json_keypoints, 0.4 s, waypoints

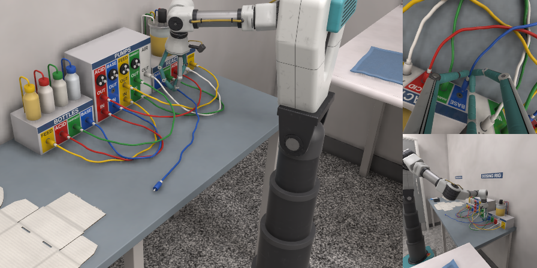R 595 -451 817, 11 -2 -99, 22 98 1, 4, tips 0 -8 201, 9 5 200, -1 8 197. Base. Camera -275 1092 1795, 37 -75 -55, -89 -46 3
{"arm": {"points": [582.2, -449.1, 936.7, 592.1, -462.9, 817.3, 597.4, -439.4, 817.5], "thumb": [0.0, -7.6, 200.6], "index": [8.6, 5.5, 200.4], "middle": [-1.1, 7.5, 197.2]}, "base": [0.0, 0.0, 0.000]}

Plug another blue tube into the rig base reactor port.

{"arm": {"points": [596.8, -452.3, 936.6, 607.4, -464.1, 817.2, 611.9, -444.6, 817.4], "thumb": [0.0, 1.9, 197.2], "index": [-0.6, -0.5, 197.1], "middle": [-3.1, 1.7, 197.1]}, "base": [0.1, 0.0, 0.000]}
